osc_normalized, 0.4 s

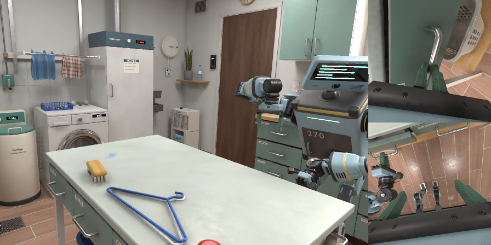R 491 -123 1027, 0 1 -100, 1 -100 -1, 107. L 598 100 757, 85 1 -53, -53 0 -85, 12. Base. Camera 1658 601 1300, -63 -75 -20, -77 64 3

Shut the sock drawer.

[-0.044, -0.047, 0.044, -0.021, 0.002, -0.004, -1.00, 0.059, 0.002, 0.000, 0.000, 0.000, 0.000, 1.00, 0.000, 0.000, 0.000]
